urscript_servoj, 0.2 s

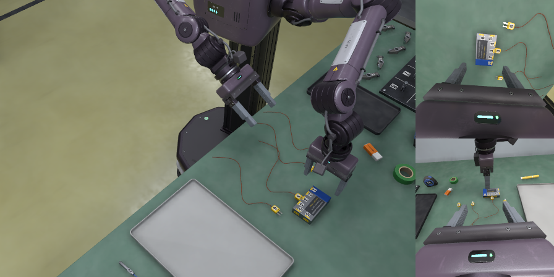R joints 123 -1 -117 92 -3 8 -58, 446 297 204, 10 85 -51, 99 -12 0, 82. L joints -33 132 10 80 -65 39 96, 489 511 108, 0 0 -100, -17 -99 0, 84. Torso joints 648. Camera 1217 590 1059, -55 -33 -77, -53 85 2
servoj([2.1415, -0.0149, -2.0429, 1.6047, -0.0449, 0.1400, -1.0117]) # right
rq_move(65) # right
servoj([-0.5779, 2.3088, 0.1720, 1.3956, -1.1323, 0.6821, 1.6727]) # left
rq_move(61) # left
set_torso([0.648])

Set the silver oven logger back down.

servoj([-0.5788, 2.3144, 0.1719, 1.3902, -1.1358, 0.6888, 1.6688]) # left
